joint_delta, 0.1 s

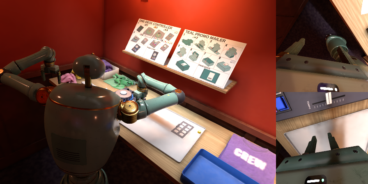R joints 121 59 -101 122 -114 108 -31, 440 -254 98, 0 1 -100, 85 -53 0, 38. L joints 171 83 -130 122 165 -141 94, 366 399 199, 0 0 -100, 0 -100 0, 110. Torso joints 227. Base. Camera -673 -365 826, 87 10 -49, 18 -98 11

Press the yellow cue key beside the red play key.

R523593473506472529420500 L500499500500500500500500 B500500500
